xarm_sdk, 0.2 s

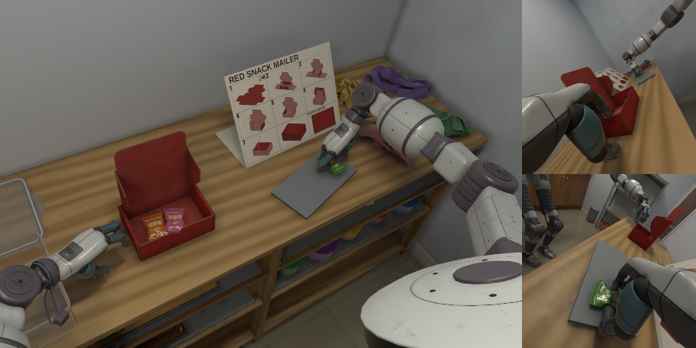R 757 -491 10, -1 0 -100, -8 100 0, 16, tips 25 33 132, 26 84 134, 9 54 85. L 723 243 86, 22 -46 -86, -38 77 -51, 57, tips 22 -19 153, 30 -97 154, 6 -97 154. Base. Camera 115 306 1034, 52 -41 -75, -53 -84 10
right.set_servo_cartesian([757.3, -490.6, 10.1, 180.0, -0.4, -175.3])
right.set_gripper_position(111)
right.move_thumb(24.8, 32.6, 132.4)
right.move_index(25.7, 83.5, 133.7)
right.move_middle(8.7, 53.5, 85.2)
left.set_servo_cartesian([723.4, 242.8, 85.7, -149.6, 0.0, -153.9])
left.set_gripper_position(410)
left.move_thumb(21.8, -18.8, 152.8)
left.move_index(29.9, -96.5, 154.5)
left.move_middle(5.6, -96.7, 154.4)
base.move(0.0, 0.0, 0.0)

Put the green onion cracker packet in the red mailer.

right.set_servo_cartesian([758.1, -490.6, 34.8, 180.1, -0.3, -175.2])
right.set_gripper_position(81)
right.move_thumb(24.7, 36.1, 131.9)
right.move_index(26.7, 79.6, 133.2)
right.move_middle(8.7, 53.6, 81.2)
left.set_servo_cartesian([723.6, 242.4, 85.9, -149.6, 0.0, -153.9])
left.move_thumb(21.6, -18.8, 152.9)
left.move_index(30.3, -97.2, 154.3)
left.move_middle(5.6, -96.5, 154.3)
